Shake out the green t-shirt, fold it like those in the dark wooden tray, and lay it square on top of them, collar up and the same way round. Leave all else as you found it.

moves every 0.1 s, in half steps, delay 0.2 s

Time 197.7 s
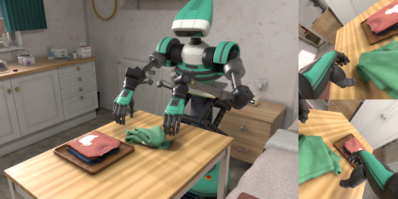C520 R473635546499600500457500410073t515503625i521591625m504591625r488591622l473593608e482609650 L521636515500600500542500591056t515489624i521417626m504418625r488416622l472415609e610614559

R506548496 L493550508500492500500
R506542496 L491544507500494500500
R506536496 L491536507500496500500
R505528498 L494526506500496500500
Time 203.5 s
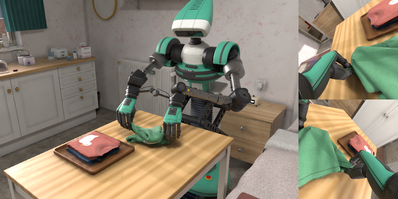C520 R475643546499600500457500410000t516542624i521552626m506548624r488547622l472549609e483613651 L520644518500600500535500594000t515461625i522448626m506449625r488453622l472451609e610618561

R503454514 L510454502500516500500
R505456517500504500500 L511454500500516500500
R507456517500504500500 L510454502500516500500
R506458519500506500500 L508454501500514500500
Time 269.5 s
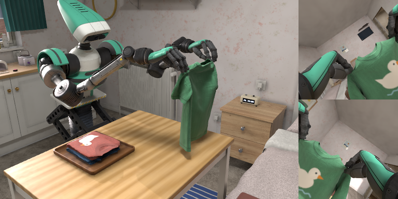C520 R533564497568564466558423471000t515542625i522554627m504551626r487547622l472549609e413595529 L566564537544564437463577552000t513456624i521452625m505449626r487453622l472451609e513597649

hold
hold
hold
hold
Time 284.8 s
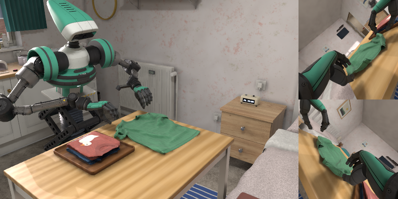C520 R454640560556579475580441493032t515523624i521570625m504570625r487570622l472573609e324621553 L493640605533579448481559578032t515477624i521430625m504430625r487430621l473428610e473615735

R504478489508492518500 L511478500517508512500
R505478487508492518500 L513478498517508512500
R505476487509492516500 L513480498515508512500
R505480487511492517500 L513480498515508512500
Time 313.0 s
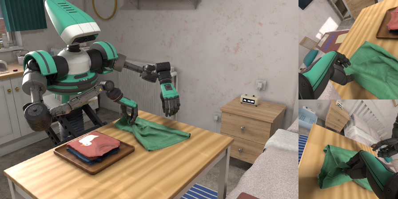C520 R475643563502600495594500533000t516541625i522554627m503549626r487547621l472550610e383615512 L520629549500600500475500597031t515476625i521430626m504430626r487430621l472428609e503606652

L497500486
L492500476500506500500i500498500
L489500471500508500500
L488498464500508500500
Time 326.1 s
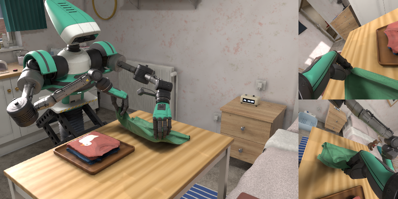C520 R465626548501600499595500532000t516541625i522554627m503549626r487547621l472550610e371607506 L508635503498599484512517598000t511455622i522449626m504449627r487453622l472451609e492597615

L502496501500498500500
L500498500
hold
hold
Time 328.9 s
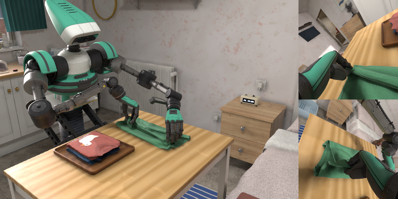C520 R475642558492598484594513531000t516541625i522554627m503549626r487547621l472550610e387612512 L522647514497593464508536593000t511455622i522449626m504449627r487453622l472451609e497609631

R501508504 L503510503498500499500
hold
hold
hold
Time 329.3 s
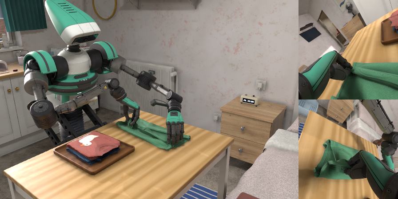C520 R476645558492598482594514531000t516541625i522554627m503549626r487547621l472550610e389613513 L523649515497593463508537592000t511455622i522449626m504449627r487453622l472451609e497611632

hold
R500500500
hold
R496506499504500499500 L499500502
R492510497509500499500 L501502503
R491512497511500500500 L501504503
R490512498509500499500 L502504501
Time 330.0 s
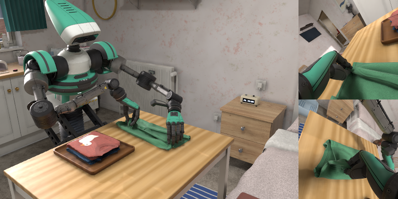C520 R475645558492598483594513531000t516541625i522554627m503549626r487547621l472550610e388613513 L523649515497593463508538592000t511455622i522449626m504449627r487453622l472451609e497612632

R494508500
R497502501503500499500 L499502502
R500500500
hold
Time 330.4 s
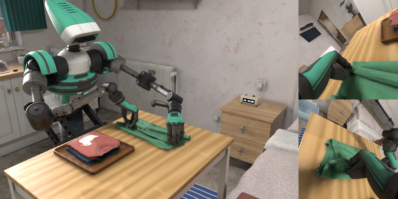C520 R474648558493599489594511532000t516541625i522554627m503549626r487547621l472550610e384615513 L523650515497593463508537592000t511455622i522449626m504449627r487453622l472451609e496612633

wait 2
Rt505539478i497476489m502489494r500502501l500501500 Lt509469482i497522489m501512492r500498500l500498500
Rt502519490i499491495m501501497r500509501l500506500 Lt506487493i499506497m500501496r500491501l499493501
Rt500495498i499509500m500514499r499516501l499515501 Lt504510501i499490499m500489498r499484501l499483501
Rt500485500i499512499m501515500r500516501l499518500 Lt504519502i499489499m501485499r500483500l500481500
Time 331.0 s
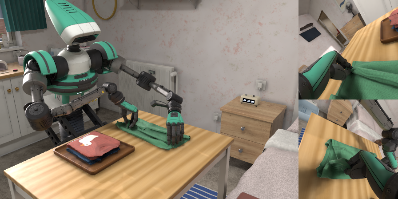C520 R474648558493599490594510532000t516541625i522554627m503549626r487547621l472550610e384615512 L523650515497593463508537592000t511455622i522449626m504449627r487453622l472451609e496612633

Rt500482501i499513499m502517501r501508499l500512500 Lt505522503i499483499m501486499l501487499
Rm501509500r501507499l501506499 Lt503518502i499486499m501488500r501493499l501494499
Rt500496500i500503500m501504500l501503499 Lt501507501i499489499
L500500500i499493500m501496500l500499500
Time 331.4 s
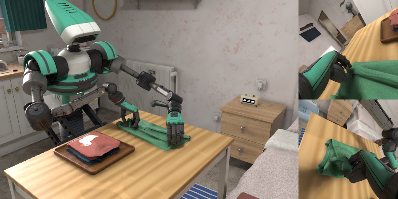C520 R474648558493599490594510532019t515530624i521565626m503564625r487564622l471567610e384615512 L523650515497593463508538592018t515470623i521438625m504435625r487435622l472432610e496612633

Ri500499500 Lt500493500i500500501m500499500r500502500l500501500
Ri500499500 Lt501480495i500510499m500505499
Lt503467487i500519496m500510497
Lt504465483i500520494m500512497
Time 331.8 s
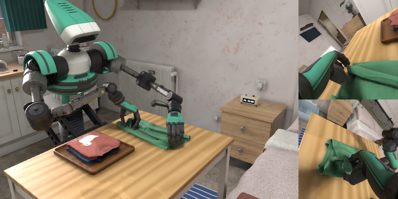C520 R474648558493599490594510532027t515526624i521568626m504568625r487568621l472569609e384615512 L523650515497593463508538592031t516473624i520427625m505428625r488432621l472431609e496612633

Lt502482492i500511497m500507499r500501500l500502500
Lt501495499i500508499m500502501r500502500l500503500
R500498500 L500494500t500504503i500506499m500499501r500503500l500504500
R500494500e501490496 L500486500t499507504i500505499m500500501r500504500l500504500
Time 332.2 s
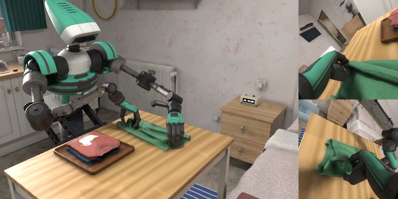C520 R474648558493599490594510532027t515526624i521567625m504567625r487568621l472570609e384615512 L523650515497593463508537592000t517449616i521436624m505438622r487435621l472432609e496612633

R499490502 L500474500t499508504i500503499l500503500
R499486502 L501464503t499507503i500501500m500499501
R497484501 L502458507504498499500t499506503i500498501r500502500l500501500
R500480500 L504450512509496499500t500505502
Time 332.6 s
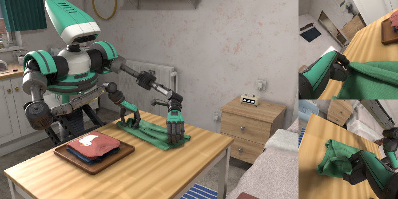C520 R474647558493599490594510532027t515526624i521567625m504568625r487568621l472570609e384613512 L523648515497593463508538592002t516455620i521439624m505438624r487439621l472437609e497611633

R500476500 L499444525515496499500t500504502l500501500e525458520
R498474499 L500438547522494499500r500501500l500501500
R497472501 L496446563523492500500t500509501i500499501m499499501r500495500l500496500
R497474501 L491460567523492500500t500511501i500496501m499496501r500492500l500492500
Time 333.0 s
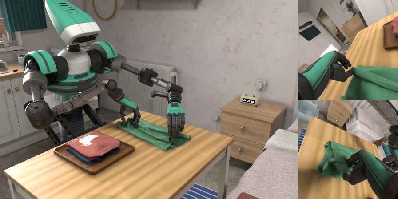C520 R474643558493599490594510532027t515526624i521567625m504568625r487568621l472570609e385612512 L524638518498595468506532594009t515461623i521437625m505437625r487440621l472438609e500605635

R497478501 L484480567519496501500t500510500
R496480501502502501500 L481490563513498500500m500497500
R496482501503506499500 L477496562509498499500
R494482500503508497500 L475496563506500500500
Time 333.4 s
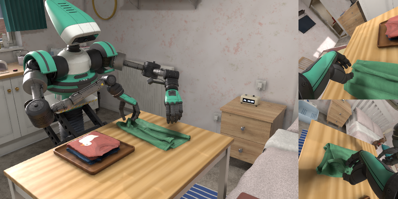C520 R473638558493599490594510532027t515526624i521567625m504568625r487568621l472570609e386611511 L522630532500598482501518598023t515472625i521434626m504434626r487434621l472432609e505598645

R490484498503508497500 L472496564506500500500e503490561
R487484500503508497500 L469498568508500501500e503486563
R485484501503508497500 L465498568508498501500
R483486500503508497500 L462500569508498501500
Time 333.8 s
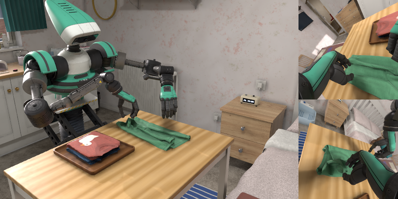C520 R472634558494600492596508527027t515526624i521567625m504568625r487568621l472570609e385610510 L517629545500599487500513599026t515474624i521433626m504433625r487433621l472430609e506598657

R483484500503508497500 L460496569506500500500
R481486499503508497500 L455498571506500500500
R479488499505508498500 L453498572506500500500
R477490500505508498500 L448500573508500501500
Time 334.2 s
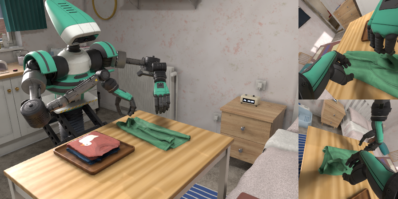C520 R469631558496600495597505522027t515526624i521567625m504568625r487568621l472570609e382610509 L510629559500600492499508600026t515474624i521433626m504433625r487433621l472430609e506595671

R477492500503506497500 L447500570508500501500
R479494499501506496500 L449500564
R481494499503506497500 L455500554506500502500
R483496500 L460498545506498502500
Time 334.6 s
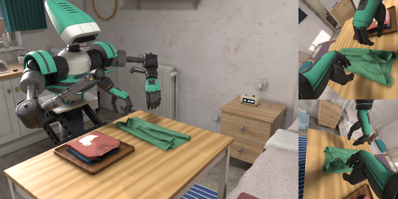C520 R465629558498600498599502517027t515526624i521567625m504568625r487568621l472570609e377610508 L500629574501600496499504600026t515474624i521433626m504433625r487433621l472430609e502592684

R487498500503504499500 L468500535
R489500500 L476500525
L486500516502502501500
hold
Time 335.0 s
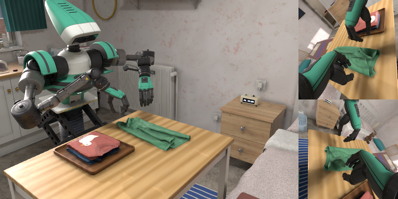C520 R461628558500600500599500513027t515526624i521567625m504568625r487568621l472570609e373610507 L491629584500600499497501600026t515474624i521433626m504433625r487433621l472430609e498589693

R500498500 L499500502
hold
hold
R501500503t500504500i500495500m500495500r500495500l500495500 L498500499500498500500t500496500i500507499m500505500r500505500l500505500
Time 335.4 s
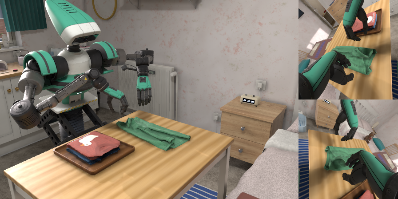C520 R460629558500600500599500513027t515526624i521567625m504568625r487568621l472570609e373610507 L489629586500600500498500600026t515474624i521433626m504433625r487433621l472430609e498588695

R502500507503502499500 L496500499499498502500
R503502510503504497500i500494500m500495500r500495500l500495500 L495502496t500496500i500506500m500505500r500505500l500505500
R502502513503504497500t499503500i500494500m500495500r500495500l500495500 L495504496497498503500t500496500i500504500m500505500r500505500l501506500
R503504516505504498500t499503500i500494500m500495500r500495500l500495500 L491506495496496505500i500504500m500505500r500505500l501506500
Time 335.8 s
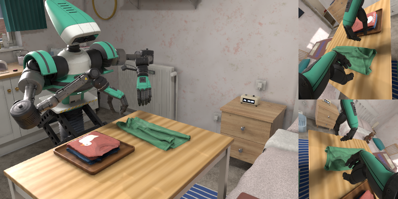C520 R461628559500600501599500512021t516528624i521564626m504564625r487564621l472566609e373610507 L489629586499600499497500600019t515471624i521438625m504436625r487436622l472434609e498588695

R504504518505504498500t500503500i500494500m500495500r500495500l500495500 L491508495495496507500t500497500i500505500m500505500r500505500l500505500
R505508521508506496500t500503501i500494500m500495500r500495500l501495500 L489510494495496507500t500496500i500505500m500505500r500505500l500505500
R506510524508508495500t500504501i500494500m500495500r500495500l501495500 L489512494494496506500i500505500m500505500r500505500l500505500
R507514522508508495500t500504500i500495499m500495500r500495500l500495500 L489514494493496508500t500496500i500505500m500506500r500505500l500505500
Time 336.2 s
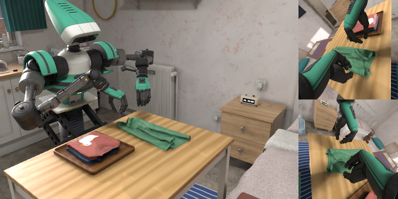C520 R461629562502600504600497509011t515532624i521557626m504558625r487558622l472560609e374612508 L487630585496600497495503600010t515467624i521443625m504442625r487442622l473441609e497589695

R505514521508508495500t500506500m500495500r500495500l500496500 L489516494493496508500t499496500r500504500l500504500
R504516518508508495500t500507500r500497500 L491518495493496508500t499496501
R505518517508506495500t500506500 L491518495493494508500t500496500
R505520515508506495500t500505498i500498499m500498499 L493520495495494509500t500495500
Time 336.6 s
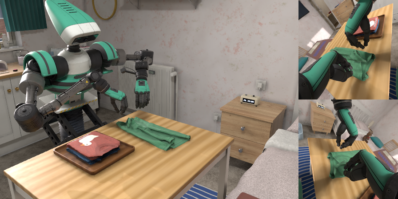C520 R463632567506599509600493503000t515536625i521550625m504552625r487552622l472554609e374615510 L485633584491599492492507599000t515463624i521448626m504448626r487448622l472446609e497589696

R504520512508508495500t502518493i499490497m500495498e487512506 L492520497495496509500t501489496i500506498m500503499
R502520511508508495500t503522490i499487495m500494497 L494520498494496506500t503477490i499513495m501506497
R504522508508508495500t502513495i499492497m500497498 L496520499494496506500t503477489i499514494m501506497
R502524507508506496500t501502499i500497499m500501500 L496522499495496507500t502485494i499511496m501504498
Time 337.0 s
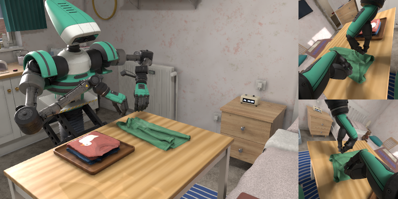C520 R464636570511598515599490498000t515542624i521551625m504549625r487551622l473553609e372619512 L483637582485598488488510599000t515459625i521448626m504450625r487449622l472447609e496590697

R503524503506504496500t501501499i499498499 L499524497496496505500t501493497i499507497m500502499
R503528503i500498499 L499526497t500501500i498502499m499500500
R503530503 L498528499t500502500i499500500m499499500
R503530503 L498526499
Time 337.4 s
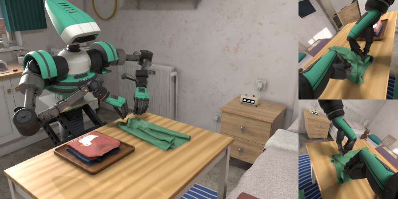C520 R465641572515597519599487493000t515542624i521551626m504550625r487551622l473553609e369622514 L483642582482597484485514598000t515456623i523450626m505451625r487449622l472447609e495591698

R501528503 L498526499t501497499i500499500m501500500
R502524501t501509497i499493498m500496499r500496500l500496500 L498522499i500501499m500501500
R502520501t503524489i498485494m501492497 L500518500m500501500
R500516500t506537478i497477488m501489494 L500512500t501490497i499506498m500505499r500504500l500504500
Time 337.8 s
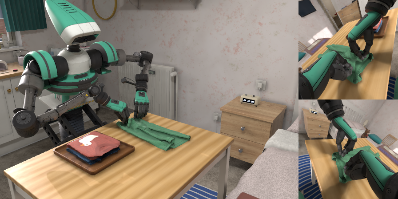C520 R466647572515597520599486493000t515542623i522551625m504550625r487551622l473553609e367624515 L482647582481597483485514598000t514459624i522449626m504450625r487449622l472447609e495593697

R500512500t507538477i497477488m501489494 L500510500t504474488i498514494m501508496
Rt506535478 Lt506461477i497521488m501512493
Lt507461476i498523488
hold
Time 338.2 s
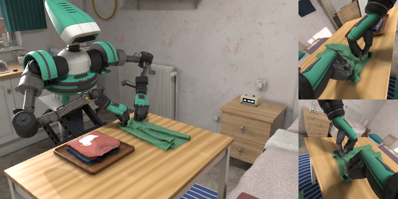C520 R466650572515597520599486493000t515546622i522550626m507548625r487547622l472549609e366625516 L482651582482597483485514598000t513458624i521452625m504452625r487451622l472450610e495594697

Lt508465478
hold
Lm499513493
Lt507465478
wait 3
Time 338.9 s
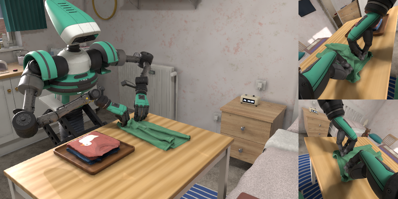C520 R466651572515597520599486493000t515547622i522551626m506548625r487547622l472549609e366625516 L482651582482597483485514598000t513454622i521452625m505450626r487453622l472451609e495594697

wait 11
R499502497 L501500503
R496502494 L505500504
R492500493 L506500506
R490500492 L510500508
R491500490 L510500508
R489500490 L509500510
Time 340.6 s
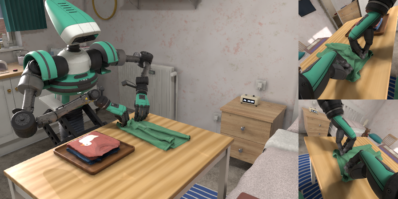C520 R465651571515597520599486493000t515547622i522551626m506548625r487547622l472549609e365625515 L483651582482597483485514598000t513454622i521452625m505450626r487453622l472451609e495594698

R489500490 L509500510
R489500490 L509500510
R493502491 L508500507
R494502494 L507500505
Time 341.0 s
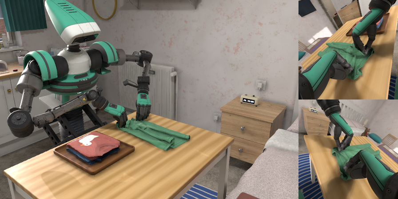C520 R463651569515597520599486493000t515547622i522551626m506548625r487547622l472549609e362624514 L485651584482597483485514598000t513454622i521452625m505450626r487453622l472451609e494592699

hold
R498500499
hold
hold
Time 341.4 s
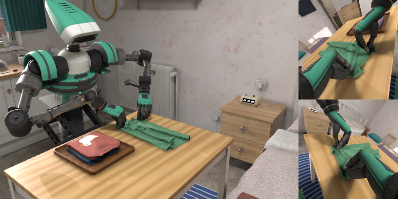C520 R462651568515597520599486493000t515547622i522551626m506548625r487547622l472549609e360623514 L486651585482597483485514598000t513454622i521452625m505450626r487453622l472451609e493591700

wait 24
R500496500 L500496500
R500492500 L499490502
R500486500 L499484502
R500480500 L497480501
R500478500 L497480501
R500480500499500502500 L497482501503502499500
